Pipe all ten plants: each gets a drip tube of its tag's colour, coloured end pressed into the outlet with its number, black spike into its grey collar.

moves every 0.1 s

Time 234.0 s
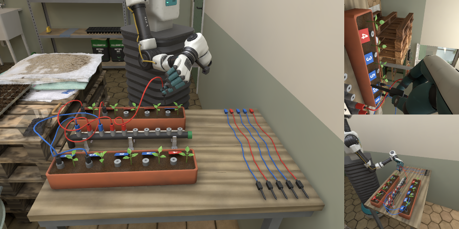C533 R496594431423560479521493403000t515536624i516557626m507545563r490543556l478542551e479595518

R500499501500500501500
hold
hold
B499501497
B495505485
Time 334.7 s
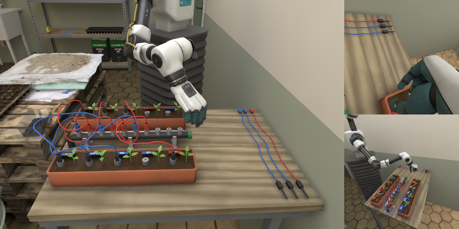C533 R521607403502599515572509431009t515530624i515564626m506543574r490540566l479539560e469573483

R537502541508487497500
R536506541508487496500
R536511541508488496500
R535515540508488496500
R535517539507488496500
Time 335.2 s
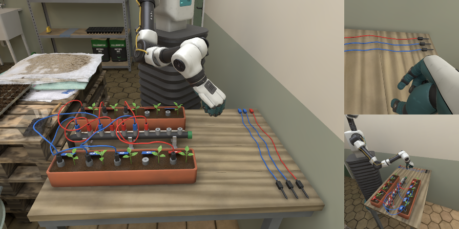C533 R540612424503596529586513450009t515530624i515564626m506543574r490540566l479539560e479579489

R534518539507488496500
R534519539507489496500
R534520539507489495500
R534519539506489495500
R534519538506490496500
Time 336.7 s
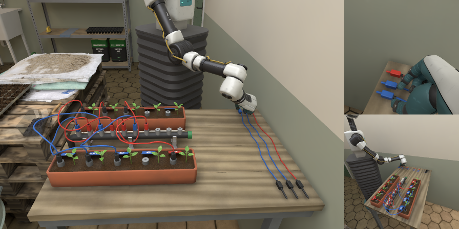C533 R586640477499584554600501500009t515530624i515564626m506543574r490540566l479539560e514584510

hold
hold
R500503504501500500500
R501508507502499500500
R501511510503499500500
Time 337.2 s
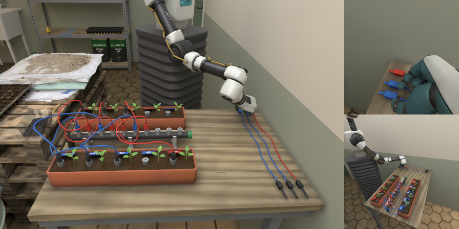C533 R586642479499583556600500501009t515530624i515564626m506543574r490540566l479539560e515584510

R501512511502499500500
R500510509
R500506507
R500502504
R500500502
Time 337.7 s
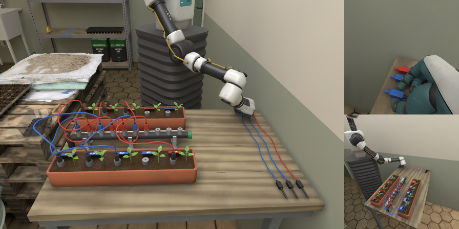C533 R586646482499582557600500501009t515530624i515563625m506543574r490540566l479539560e515584511

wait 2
Rt499504500i500495500
hold
Ri501494500
Rt500505500i501494500
Ri501494500
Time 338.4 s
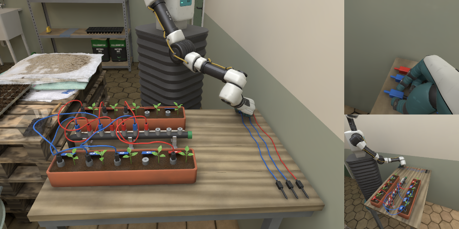C533 R586646482499582557600500501003t516532625i516558626m506543574r490540566l479539560e515583511

Rt500507498i501493497l500500499
Rt501519492i503481491m500500497r500501498l500500497
Rt503530486i506471484r500500497l501500497
Rt503533484i506470483m500500497r500500497
Rt503532485m500500497r500500497l501501497
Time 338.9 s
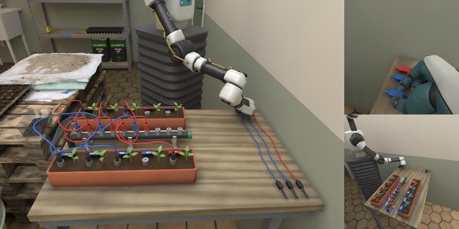C533 R586646482499582557600501501000t516534624i516556625m507543571r490540563l479539557e515584511

Rm500500497r500500497
R500497501m500500497
R500493501t502528488i505472486m500500497r500500497l500500498
R500487501t502525490i504475488m500500497l500500498
R499479501500500501500t501517494i503483493m500500497r500501497
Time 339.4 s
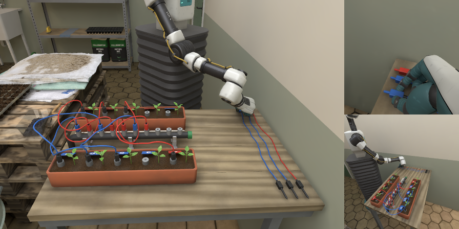C533 R586644482499582557600500501000t516535624i517556625m507543567r490540559l479540553e515584512

R499469501499502503500t501514495i502486494m500500497r500501497l500501498
R499459500498504505500m500500497
R497452498497506507500t502517494i501482492m500501498r500501498
R494448495495509509500t503521493i503479491l500501499
R490447491494512509500t504524491i505476489m500501499r500502499
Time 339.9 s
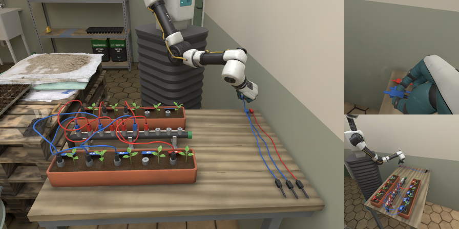C533 R585624481496585553599510492001t515534624i516557625m507544563r490542556l478541551e514587517

R485447489493514507500t504527489i505473487
R482447487492516505500t505529487i505470484
R480449487491516503500t505531485i506469483
R479449487489517500500
R477451487488517497500r499500500
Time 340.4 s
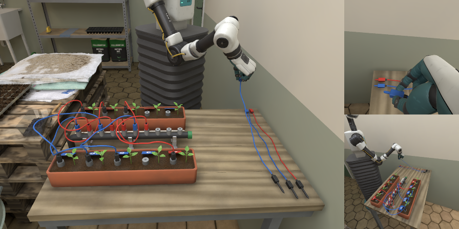C533 R576598473503592540592513462000t515535624i516557625m507545562r490543556l478542551e513588520

R476452488487518495500
R474457486486518496500
R473464482486518500500
R472476477487518505500
R473488472489518511500
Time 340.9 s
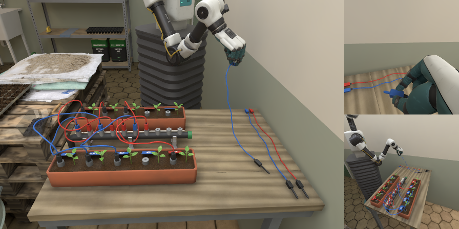C533 R562579463515598513575497434000t515536624i517557625m507545562r490543556l478542551e512589520

R472498468491519516500
R472503466493518520500
R472507465494517522500
R472508464496517524500
R470508464497517525500
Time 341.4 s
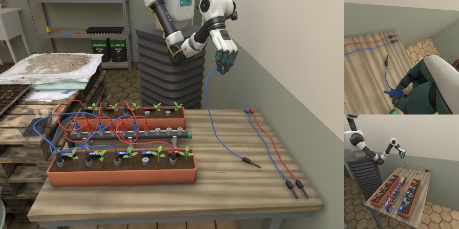C533 R547581444485599501549509413000t515536624i517557625m507545562r490543556l478542551e515585513

R468509463498517525500
R466510465498517525500t506530486
R464510467498518525500
R461511472498518524500
R459512478498518522500
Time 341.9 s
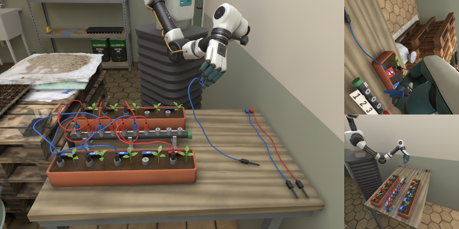C533 R527586427446584510512520403000t516535624i517557625m507545562r490543556l478542551e513580502

R457515485498517521500
R457518491497517520500
R458524495496517519500
R461528497496517517500t505524490i505475488
R464534499496517515500t504515495i503483493m500501499r500501499
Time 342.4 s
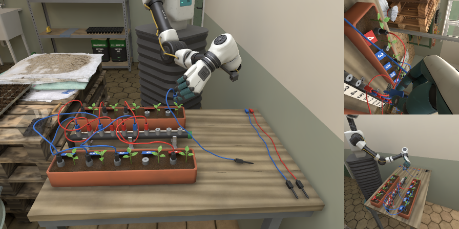C533 R505596422427562527476512404000t516535624i516557625m507545562r490543556l478542551e505580497

R468539500495516512500t503513496i502485495
R473541501494513509500
R480540502494510507500t502516494i502483493m500500501
R487534503496507505500t502520493i504481492
R493525503497504502500t501516494i503484493
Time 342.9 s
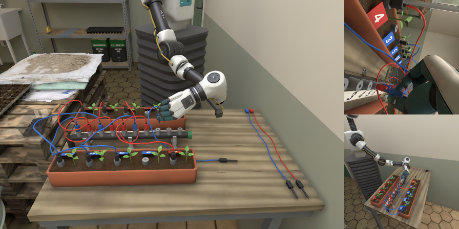C533 R492617422424553538454499411002t518534624i518556626m507546562r490543555l478542551e503579495

R497517502t501519493i501480491
R499509501499500500500t502514495i498484493
R500503501
Rt506514496i495484493
Rt506515495i499485494
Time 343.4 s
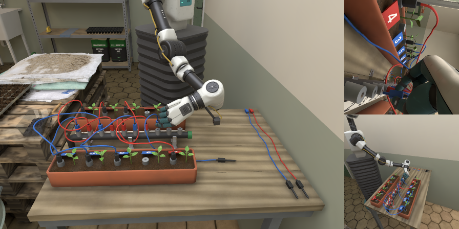C533 R491622422425553539453497412002t516534624i518556625m507546563r490543555l478542551e504579494

hold
hold
Rt501515495i502487495r500500501
hold
R501497501
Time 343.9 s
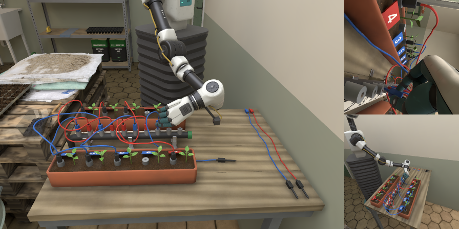C533 R491622422425553539453497412002t519534624i516556625m507546563r490543556l478542551e504579494

hold
hold
Rt499515495
hold
R500498502501500500500
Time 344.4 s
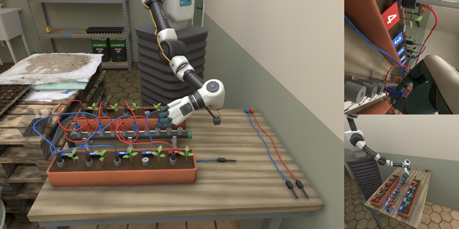C533 R491622422425553539453497412002t518534624i516556625m507546563r490543556l478542551e504578494

R499498501504500498500
R499498500508500497500
R498498500510500496500i503486494
R499500501510500496500
R499501501
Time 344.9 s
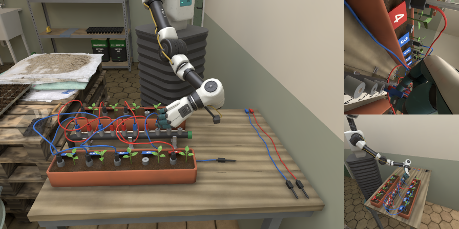C533 R491622422427551546453512412002t518534624i517557625m507546563r490543556l478542551e504576492

R500503501
R500502502500500500500
Rt501516495i502483494
Rt502519493i502480492
Rt503522491i503477489
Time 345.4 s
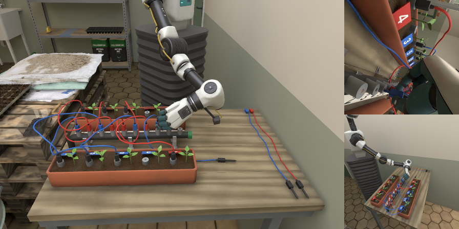C533 R491623422427551546453513413002t516535624i517557626m507546563r490543556l478542551e505575491

Rt503525490i504474487
R500499502t504528488i506471485
Rt505531485i507469483
R500502504500497500500
R500505507500494500500
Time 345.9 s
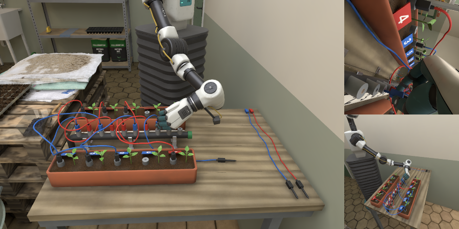C533 R491623422427551545455513412001t516535624i516556625m507546563r490543556l478542551e504576491

R500507508500492500500
R500509507500492500500
R500510507501492500500
R500511507501492499500t505529486
hold
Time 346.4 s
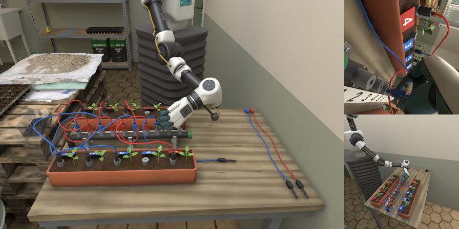C533 R491625422421551534467512406000t512538622i516559626m507546563r490543556l478542551e500582497

hold
R500500502500499500500
Rt510525489i506471485r500500499
Rt510517494i504478490m500500499
Rt510511497i503485494
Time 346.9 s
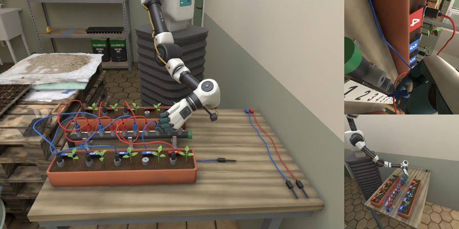C533 R491627423421551533469513406000t509538622i517558626m507546563r490543556l478542551e499584499

hold
R500497502t508513496
Rt508516495i501485494m500500501
R499497501t508520493i502482493
Rt507516495i501487495
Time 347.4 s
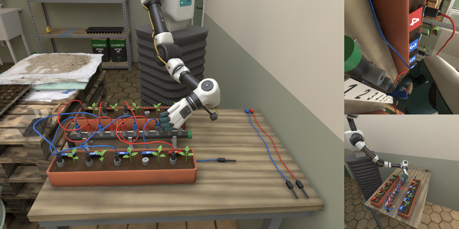C533 R491627424421551533469513406001t512535623i517557625m507546562r490543555l478542551e499584499

hold
hold
Rt507519493i502484494
Rt508523491i503481492
Rt508527488i504476489
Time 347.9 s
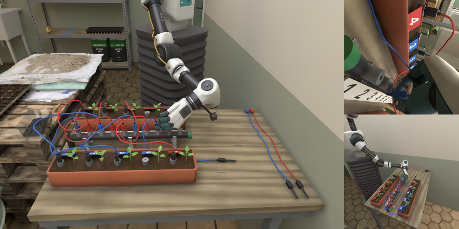C533 R491627424421551533469513406001t512535624i516557625m507546563r490543555l478542551e499584499

Rt509530486i505474487
Rt509533484i506471485
R500497501
hold
Rt510528487i505473487
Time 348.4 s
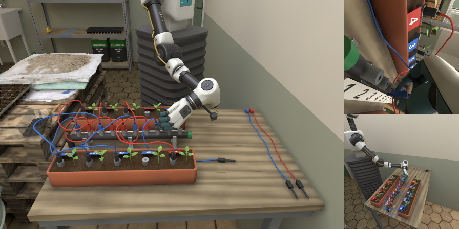C533 R491626424421551533469513406000t511536623i516557625m507546563r490543555l478542551e499584499

R500498501t509520492i503481492m500500499
Rt509515495i502488495
Rt508515495
Rt508519493i503484494
R500498501t508524490i504479491m500500501
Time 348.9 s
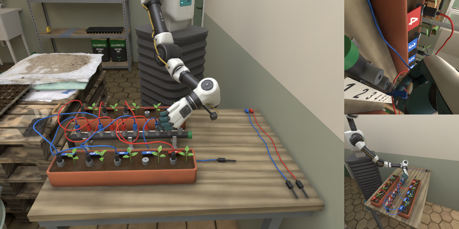C533 R491626424421551533469513406001t512535623i517557625m507546562r490543555l478542551e499584499

R500497501t508527488i504476489
R499495501t508529486i505473487
R499494501t509532484i506470485
R500494501t508529487i505473487
R500494502t507520492i503480492m500500499
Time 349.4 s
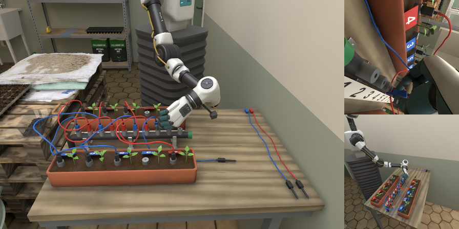C533 R490625424421551533469513406000t513537623i517558626m507546563r490543555l478542551e498584499

Rt506514495i501486495
R500497502
Ri499485494
Rt504514495
hold
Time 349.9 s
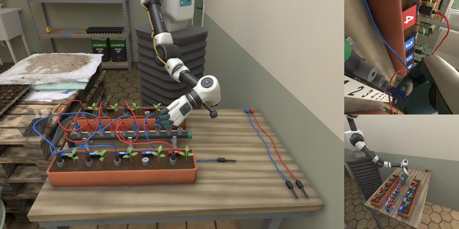C533 R490624424421551533469513406001t516536623i516559626m507546562r490543555l478542551e498584500

hold
R500497501
R500496501499500500500
R501494501495500501500t501514495m500500501
R502494500493500502500
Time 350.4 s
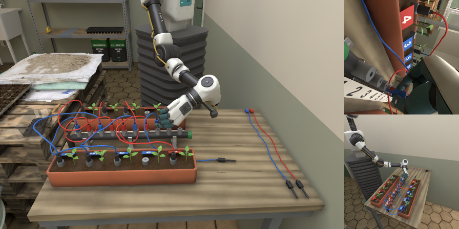C533 R491623423421552532469511406001t516536623i516559626m507546562r490543555l478542551e498585500

R503496500493500502500
R502497500494500502500
hold
hold
R501501501497500502500
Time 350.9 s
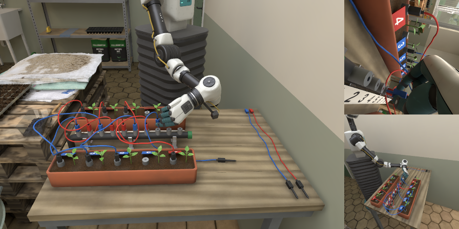C533 R491622423419552528469502405001t515536623i516558626m507546563r490543555l478542551e498585501

R501504501495500503500t501515495
R501506501
R500504501499500501500
R499502501
Rt502516494i503483494
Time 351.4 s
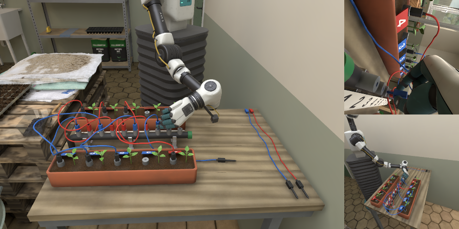C533 R492625422418551525469497405001t512536623i516559626m507546563r490543555l478542551e500585501

Rt503519492i503480492
Rt504522491i504477490
Rt505524489i505473488
Rt506527488i506470486
Rt507529486i504468483
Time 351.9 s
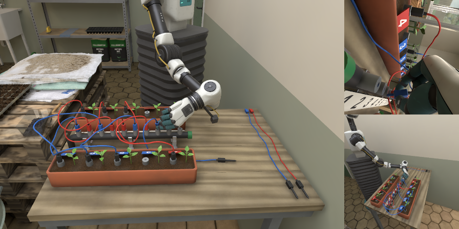C533 R491625423418551526469497405000t509538622i517558626m507546563r490543555l478542551e500585501

R500500503500498500500t508522491i503476489
R499503505500495500500t509514495i502485494m500500499
R499505506499493500500t510513496i501487495
R499505505499492500500
R500504503500492500500t510516495i501485495
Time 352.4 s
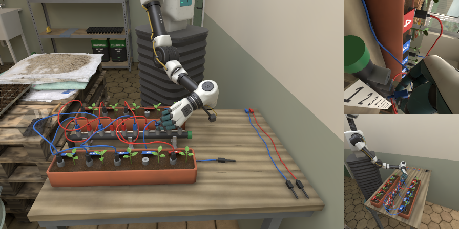C533 R491628424416551518477497403000t508537623i516557626m507546562r490543555l478542551e496588506

R500504502500492500500t511520493i503483493m500500501
R501503502500494500500t512523490i504480491
Rt512527488i504477489
Rt512528487i502474487
Rt509527487i502468482
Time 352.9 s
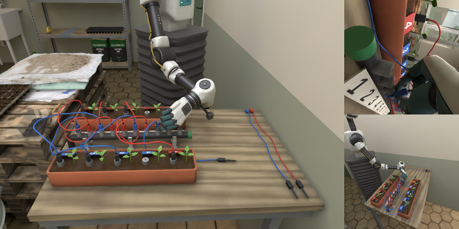C533 R491628424414550511485496401000t508538622i518557626m507546563r490543555l478542551e494590509

Rt511527488
hold
hold
R500502502500497496500t515533484i507465479
R499502503499495491500t515537479i508461473
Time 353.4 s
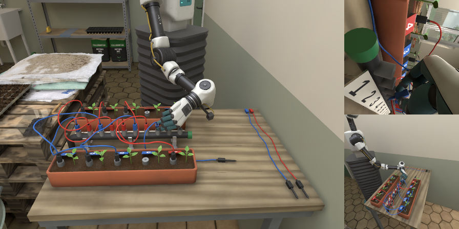C533 R491628424415552510487497401000t505538622i517555625m507546563r490543555l478542551e493591509

R499503503499494489500t516538478i508460473
R499504503500494489500i509460472
R500505503501494489500t520536480
R501506504501494489500t520534481i509460472
R501504504501496493500t514515492i503488492
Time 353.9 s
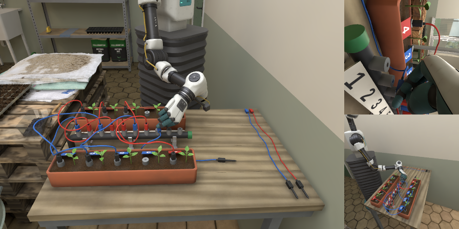C533 R490629424425566500497496400000t506559612i524519602m507547562r490543555l478542551e484594515

Ri498506508
Rt512514493
Ri499502503
Ri500498498
Rt510512493
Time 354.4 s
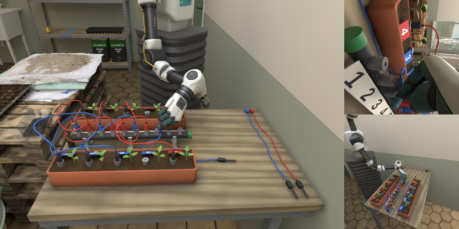C533 R491629424427568498498496400000t509562611i523522608m507548563r490543555l478542551e483595515

Rt509511495i500499499m500498500
R500499501500500500500t508504500i499506505m500499499r500501498l500501498
R500498501t507497504i498511509m499501498
Rt505491506i497516512m499501498r500501498
Rt505485508i497520513m500501498r500501498l500501498
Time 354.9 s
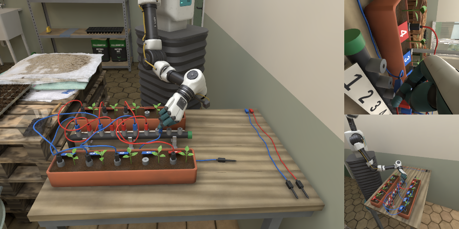C533 R491628423427568498499496400000t510560614i521527612m506550564r490544554l478543549e483595515

Rt504479509i496524513m500500498l500501499
Rt506484507i498519510m500497500r500500502l501499502
Rt508504498i501500499m500496501r500499504l501498504
Rt511524486i505482485l501498504
Rt512528482i506478481
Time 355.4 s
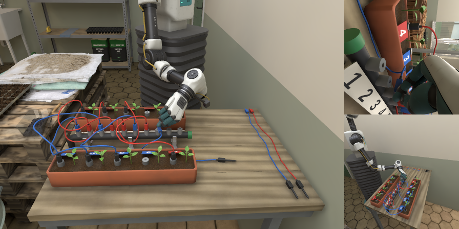C533 R491628424427568498499496400000t509553617i520534616m506546564r490543557l478542551e483595515

Rt511523486i504483486m500499499r499500500l501500500
Rt510516490i502490492r499500499l500500499
Rt510515492i502493495
Ri502493494
R500499501t509515491
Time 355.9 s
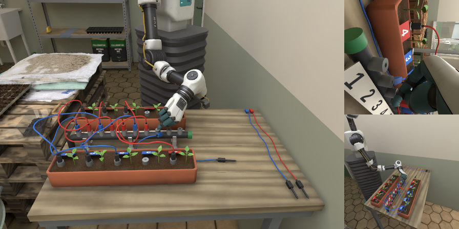C533 R491629424427568498499496400000t511559614i522526611m506546564r490543556l478541551e483595515

Rt508515490m500499499
Rt503478510i496526515m500497511r501498510l501498509
Rt503477510
Rt503478509r500498508
Rt501483504i499519508r500500502l500500502
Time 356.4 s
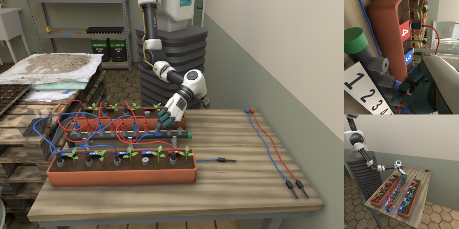C533 R491629424427568499498496400000t509549619i519538620m506543574r490540566l479539559e483595515

R500496501t500480504i498528507
R500494501i499528507
R499490499t505489502i499526506
R498487498500500499500i498524505
R499482500500500495500t504499500i498505500
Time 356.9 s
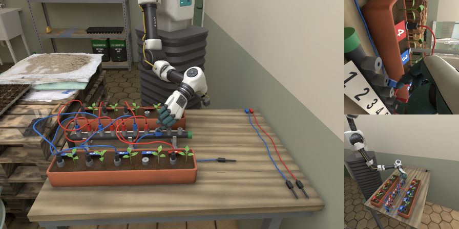C533 R491626424428569499498496400011t512529624i518566627m506543575r490540566l478539560e482594515

R500479501500500490500t502500500i498499499
R499478501500501486500
R498479500500501484500t501501501i500497500
R497483499500501483500i500499500
R497487497500501482500i499499500
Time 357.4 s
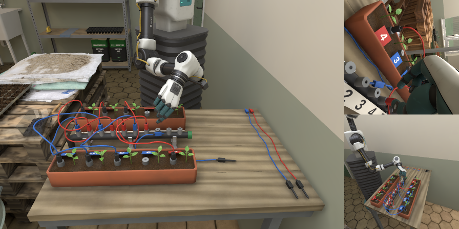C533 R491617423446584499497497400010t514529624i516565626m506543575r490540566l478539560e473593511

R497492496500500482500
R497493495500500482500
R496494496500501482500
R497493495500501482500
R497494495500501482500
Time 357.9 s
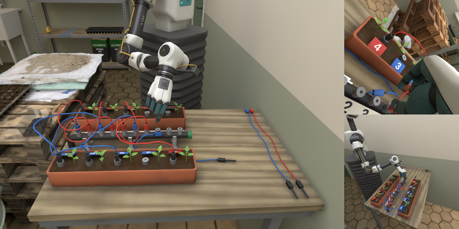C533 R490615420476597500495499400010t514530624i515565626m506543575r490540566l478539560e454587506

R497495495500500482500
R497495495500500483500t501500500
R497495496500501484500
R498496497500501487500
R499497498500500491500
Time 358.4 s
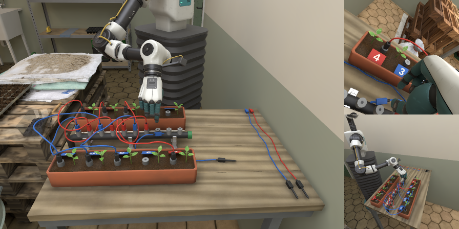C533 R489613418504600500494501400009t515530624i515565626m506543575r490540566l478539560e433571501

R500497499500500495500
R501498500
hold
hold
hold
